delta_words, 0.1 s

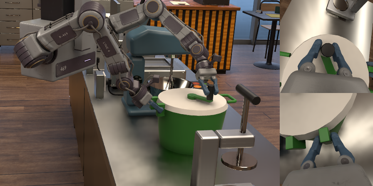R 98 606 1666, 73 65 22, 29 0 -96, 19. L 298 537 1690, 22 67 -71, -96 1 -29, 21. Base. Camera 779, 2 31 95, 100 -5 0

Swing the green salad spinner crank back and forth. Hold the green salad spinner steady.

R right 0 tipaway 0 close 19 L left 1 down 1 away 1 tipaway 0 close 21 B500500500
